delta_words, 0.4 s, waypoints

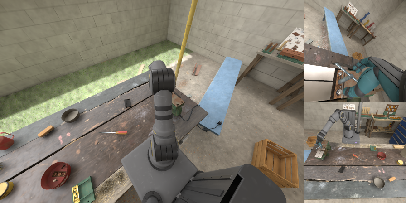R 122 554 576, 1 100 0, 100 -1 -3, 53, tips 12 7 104, 20 72 105, 5 72 105. Base. Head -38 52. Camera 1560, 0 78 62, 100 0 0

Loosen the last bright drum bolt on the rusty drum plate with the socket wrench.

R right 3 down 1 away 2 tipnear 1 ccw 29 open 1t500500500i500500500m500500500 B500500500 E500500
